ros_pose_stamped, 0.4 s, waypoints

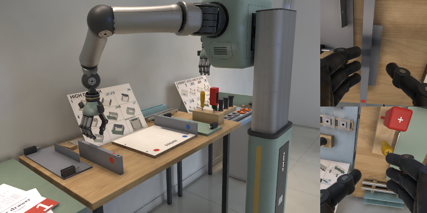R 426 -360 313, 1 0 -100, -27 96 0, 36, tips 0 -27 145, 23 26 146, 0 26 146, -23 26 146. L 468 459 134, 1 0 -100, 0 -100 0, 36, tips 0 28 145, 23 -26 147, 0 -26 147, -23 -26 147. Base. Camera -496 1095 521, 65 -72 -24, -75 -67 -4
right_pose: {position: {x: 0.4261, y: -0.3602, z: 0.3127}, orientation: {x: -0.134, y: 0.991, z: 0.001, w: 0.006}}
right_gripper: {position: 0.0357}
right_thumb: {thumb_x: 0.0000, thumb_y: -0.0275, thumb_z: 0.1449}
right_index: {index_x: 0.0230, index_y: 0.0260, index_z: 0.1463}
right_middle: {middle_x: 0.0000, middle_y: 0.0260, middle_z: 0.1463}
right_ring: {ring_x: -0.0230, ring_y: 0.0260, ring_z: 0.1463}
left_pose: {position: {x: 0.4676, y: 0.4586, z: 0.1339}, orientation: {x: -1.000, y: -0.002, z: -0.004, w: 0.001}}
left_gripper: {position: 0.0360}
left_thumb: {thumb_x: 0.0000, thumb_y: 0.0276, thumb_z: 0.1449}
left_index: {index_x: 0.0230, index_y: -0.0260, index_z: 0.1466}
left_middle: {middle_x: 0.0000, middle_y: -0.0261, middle_z: 0.1466}
left_ring: {ring_x: -0.0230, ring_y: -0.0259, ring_z: 0.1465}
base: {forward: 0.0000, left: 0.0000, turn_left: 0.000}

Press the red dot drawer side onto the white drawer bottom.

right_pose: {position: {x: 0.4299, y: -0.3608, z: 0.3106}, orientation: {x: -0.134, y: 0.991, z: 0.001, w: 0.004}}
right_gripper: {position: 0.0363}
right_thumb: {thumb_x: 0.0000, thumb_y: -0.0274, thumb_z: 0.1451}
right_index: {index_x: 0.0230, index_y: 0.0263, index_z: 0.1463}
right_middle: {middle_x: 0.0000, middle_y: 0.0263, middle_z: 0.1463}
right_ring: {ring_x: -0.0230, ring_y: 0.0263, ring_z: 0.1463}
left_pose: {position: {x: 0.4713, y: 0.4577, z: 0.1324}, orientation: {x: -1.000, y: -0.001, z: -0.002, w: 0.001}}
left_gripper: {position: 0.0363}
left_thumb: {thumb_x: 0.0000, thumb_y: 0.0278, thumb_z: 0.1449}
left_index: {index_x: 0.0230, index_y: -0.0253, index_z: 0.1465}
left_middle: {middle_x: 0.0000, middle_y: -0.0262, middle_z: 0.1465}
left_ring: {ring_x: -0.0230, ring_y: -0.0256, ring_z: 0.1464}
base: {forward: -0.0349, left: 0.0233, turn_left: 0.000}
